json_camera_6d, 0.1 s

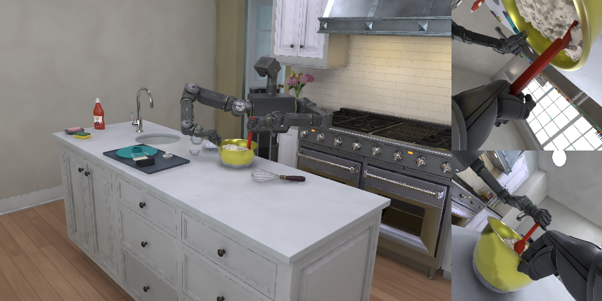R -39 -36 2182, 56 83 4, 76 -50 -42, 0, tips 13 30 104, 19 40 104, 5 43 104, -8 37 47, -18 35 42. L 124 -113 2031, -34 30 -89, 94 8 -33, 0, tips 29 -55 86, 18 -36 53, 5 -34 53, -8 -32 49, -18 -31 46. Base. Camera 711, 2 -96 -29
{"right": {"position": [-0.039, -0.036, 2.182], "rotation": [0.326, -0.267, 0.907, 0.759, -0.498, -0.420], "gripper": 0.000, "thumb": [0.013, 0.030, 0.104], "index": [0.019, 0.040, 0.104], "middle": [0.005, 0.043, 0.104], "ring": [-0.008, 0.037, 0.047], "little": [-0.018, 0.035, 0.042]}, "left": {"position": [0.124, -0.113, 2.031], "rotation": [0.023, 0.950, 0.311, 0.941, 0.085, -0.329], "gripper": 0.000, "thumb": [0.029, -0.055, 0.086], "index": [0.018, -0.036, 0.053], "middle": [0.005, -0.034, 0.053], "ring": [-0.008, -0.032, 0.049], "little": [-0.018, -0.031, 0.046]}, "base": [0.000, 0.000, 0.000]}

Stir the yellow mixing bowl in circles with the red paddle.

{"right": {"position": [-0.039, -0.037, 2.182], "rotation": [0.329, -0.268, 0.906, 0.756, -0.500, -0.422], "gripper": 0.000, "thumb": [0.023, 0.061, 0.089], "index": [0.015, 0.023, 0.094], "middle": [0.003, 0.028, 0.094], "ring": [-0.008, 0.037, 0.047], "little": [-0.018, 0.035, 0.042]}, "left": {"position": [0.143, -0.129, 2.078], "rotation": [0.040, 0.953, 0.299, 0.939, 0.066, -0.337], "gripper": 0.000, "thumb": [0.029, -0.055, 0.086], "index": [0.018, -0.036, 0.053], "middle": [0.005, -0.035, 0.054], "ring": [-0.008, -0.033, 0.048], "little": [-0.019, -0.036, 0.042]}, "base": [0.000, 0.000, 0.000]}
